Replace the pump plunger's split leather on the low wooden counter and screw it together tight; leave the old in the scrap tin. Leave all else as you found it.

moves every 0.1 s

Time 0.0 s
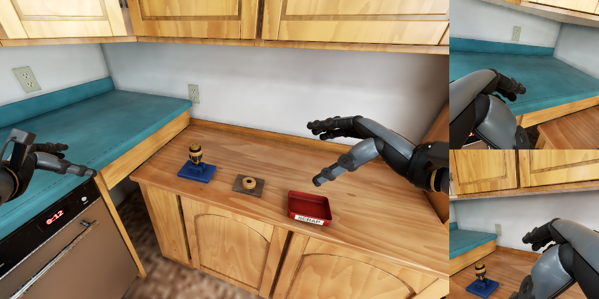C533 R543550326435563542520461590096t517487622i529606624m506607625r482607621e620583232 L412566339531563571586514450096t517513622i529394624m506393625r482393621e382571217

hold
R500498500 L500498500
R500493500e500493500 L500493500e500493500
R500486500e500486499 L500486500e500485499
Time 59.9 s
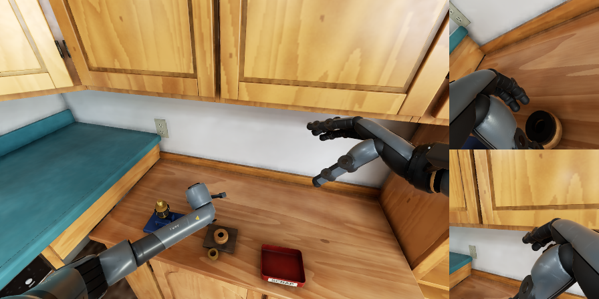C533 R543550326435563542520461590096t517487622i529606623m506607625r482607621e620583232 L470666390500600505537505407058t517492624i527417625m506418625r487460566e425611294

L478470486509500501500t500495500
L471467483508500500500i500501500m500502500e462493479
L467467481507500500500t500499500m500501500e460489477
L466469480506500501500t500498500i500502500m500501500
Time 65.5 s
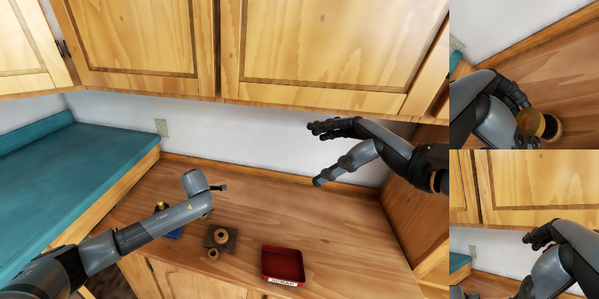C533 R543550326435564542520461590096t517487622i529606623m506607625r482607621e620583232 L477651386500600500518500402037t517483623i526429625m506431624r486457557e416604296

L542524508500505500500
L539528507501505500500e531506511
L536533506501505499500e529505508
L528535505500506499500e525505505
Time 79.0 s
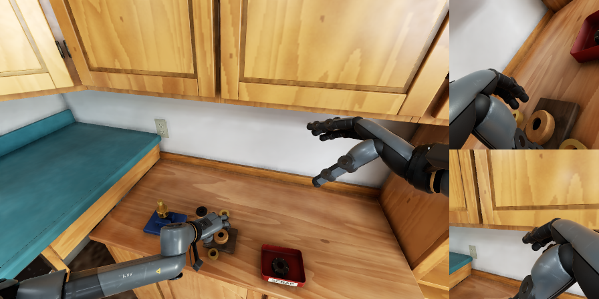C533 R543550326435563542520461590096t517487622i529606623m506607625r482607621e620583232 L492663357512594530428530438066t517494624i527412625m506412625r487459567e397601279

L505506510488500504500
L505507513485500506500
L505508512485500507500
L504508510486499507500
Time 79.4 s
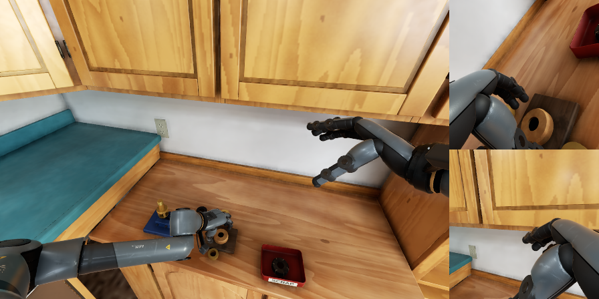C534 R543551326435564542520461590096t517487622i529606623m506607625r482607621e620583232 L494666361505599511426511433066t517494624i527412625m506412625r487459567e401592295

L503510507489499505500
L502513504493500503500
L501515502t500497500i500503500m500503500
L501510501t500495500i500505500m500505500
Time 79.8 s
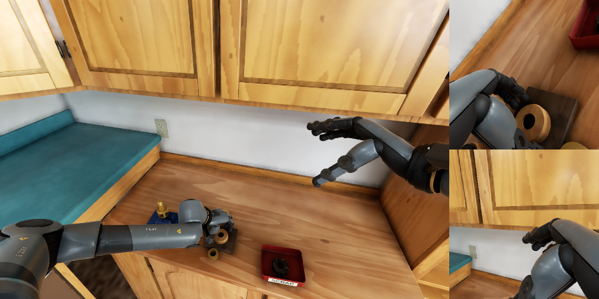C533 R543550326435563542520461590096t517487622i529606623m506607625r482607621e620583232 L495672363500600500426500432065t517494624i527413625m506412625r487459567e407590301

L500504500m500505500
L499501500t500496500i500505500m500505500
Lt500496500i500505500m500505500
Lt500496500i500505500m500505500
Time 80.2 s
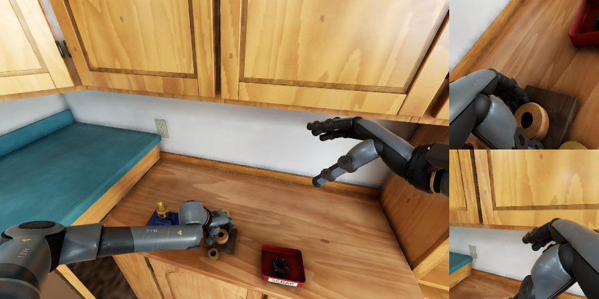C533 R543550326435563542520461590096t517487622i529606623m506607625r482607621e620583232 L495673363500600500426500432054t517489624i527419625m506418625r487459567e407591301

Lt500501500i500501500m500505500
Li500499500m500505500
Lm500505500
Lt500499500i500501500m500501500
Lt500493500i500503500m500501500r500500499
Lt501488499i500506500m500503499r500500497
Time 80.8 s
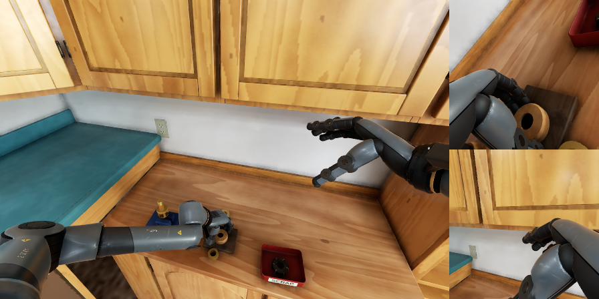C533 R543550326435563542520461590096t517487622i529606623m506607625r482607621e620583232 L495673363500600500426500432053t517490624i527419625m506423625r487459567e407591301

Lt501485499i500506500m500506499
Li500506499r500500497
Lt501487499i499508499m500508498r500500497
Li499509499r500500497
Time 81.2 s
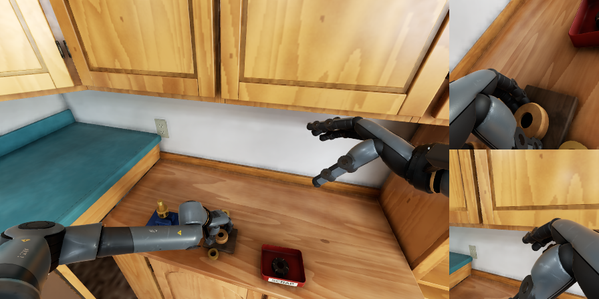C533 R543550326435563542520461590096t517487622i529606623m506607625r482607621e620583232 L495673363500600500426500432048t517486624i526421625m506423625r487459563e407591301

Li499508499m500508498r500500497
L500500500r500500497
L500498500
L500493500r500499497
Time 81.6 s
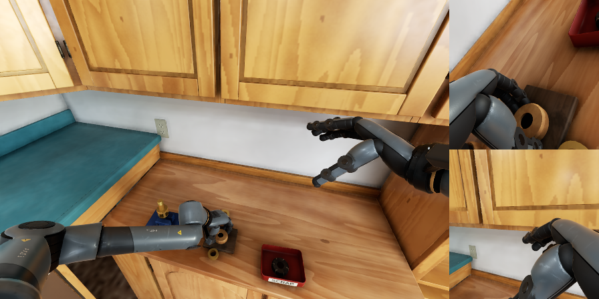C533 R543550326435563542520461590096t517487622i529606623m506607625r482607621e620583232 L495672363500600500426500432047t517487624i526422624m506424624r487459559e407590301

L498481501500498500500
L494469502500495500500e488483501
L485462504500493500500t500487498m500506499r500499499e483476499
L476461506500492500500e479472495
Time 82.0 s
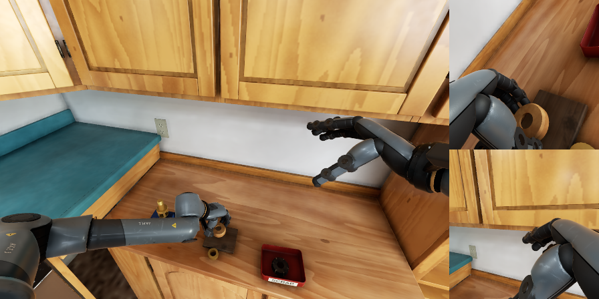C533 R543550326435563542520461590096t517487622i529606623m506607625r482607621e620583232 L491660364500600500431500428047t517487624i526422624m506424624r487458557e402583301

L467466509500493500500
L461472511500494500500
L457476512500494500500
L455480511500494500500
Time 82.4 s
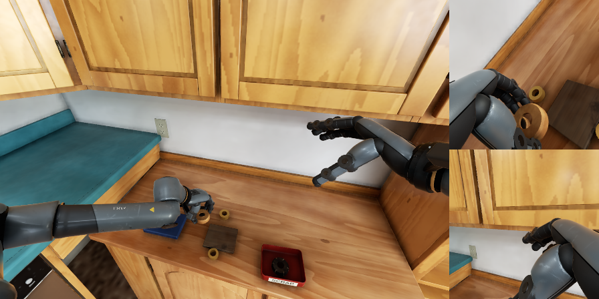C533 R543550326435563542520461590096t517487622i529606623m506607625r482607621e620583232 L475647368500600500438500421047t516486623i526422624m506424624r486458556e392570296

L455482512500493500500
L455482512499493500500
L454482512499494500500
L454483513500495500500
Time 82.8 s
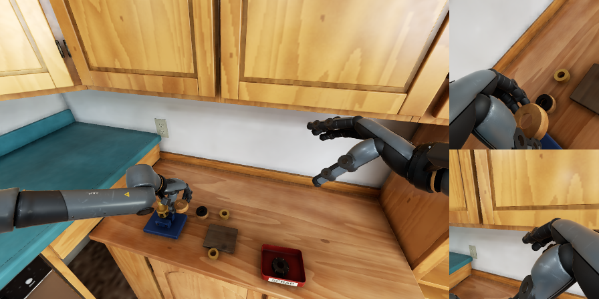C533 R543550326435563542520461590096t517487622i529606623m506607625r482607621e620583232 L455639373501600500446500416047t516486623i526422624m506424624r486458556e387557290

L455487513500494501500
L458491511500493501500
L470500508500494500500
L483507504500495500500t502487499
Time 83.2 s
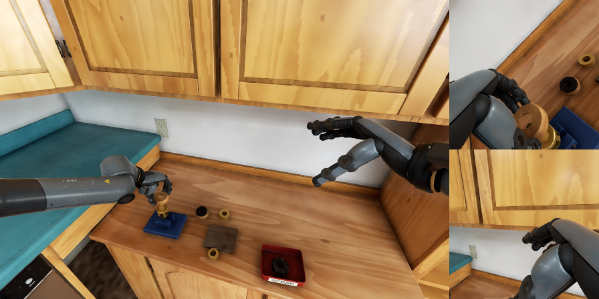C533 R543550326435563542520461590096t517487622i529606623m506607625r482607621e620583232 L438636378500600500454500411047t516486623i526422624m506424624r486458556e385549287

L493507502
L499503501
hold
L500500499500499500500
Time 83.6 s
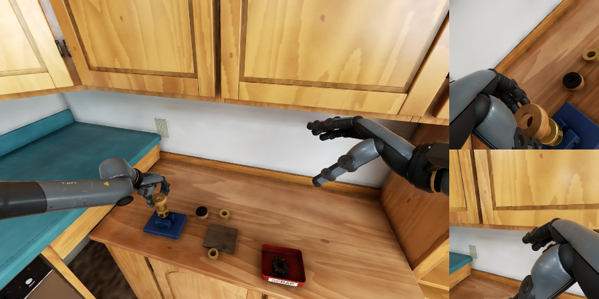C533 R543550326435563542520461590096t517487622i529606623m506607625r482607621e620583232 L436638379500600500456500410047t516486624i526422624m506424624r486458556e385550287

hold
L500500500
hold
hold
L501500500
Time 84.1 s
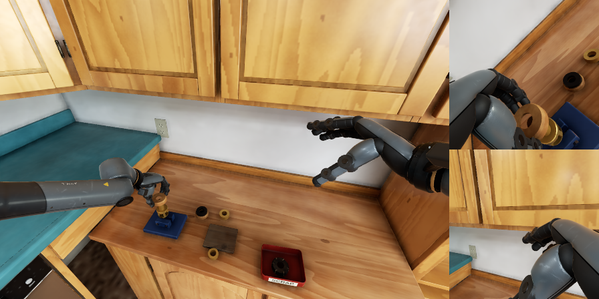C533 R543550326435563542520461590096t517487622i529606623m506607625r482607621e620583232 L436638378500600500457500410047t516486624i526422624m506424624r486458556e385550286

L502502500
L502504501
L501506501
L500506500
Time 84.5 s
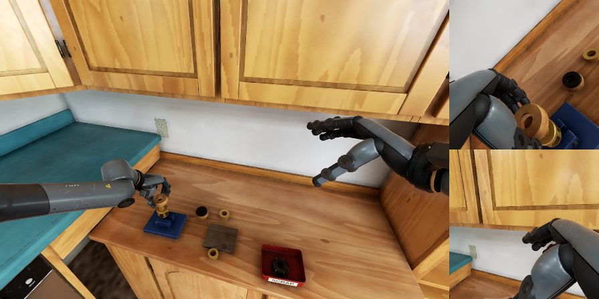C533 R543550326435563542520461590096t517487622i529606623m506607625r482607621e620583232 L437639379500600500457500410047t516486624i526422624m506424624r486458556e385552287

L500506499
L500505499
L500505500
L500506500
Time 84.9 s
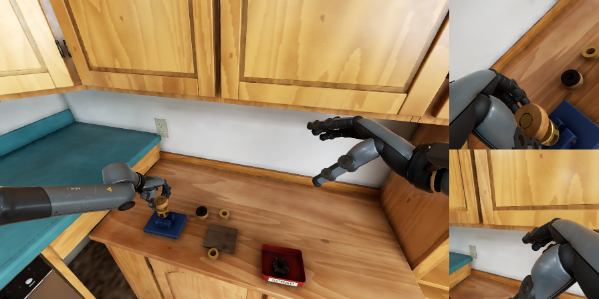C533 R543550326435563542520461590096t517487622i529606623m506607625r482607621e620583232 L437642379500600500457500410047t516487624i526422624m506424624r486458556e385554288

L500506500
L500506500
L500506500
L500506500
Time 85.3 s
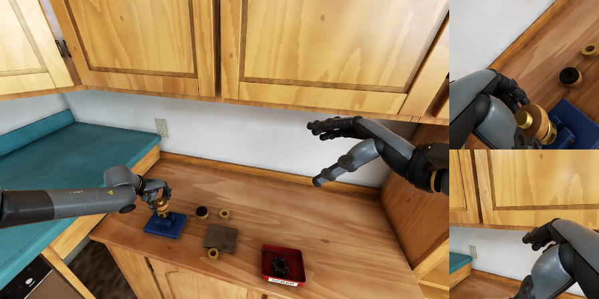C533 R543550326435563542520461590096t517487622i529606623m506607625r482607621e620583232 L437644379500600500457500410047t516487624i526422624m506424624r486458556e385556288

L500505500
L501505500
L501505500
L500506500
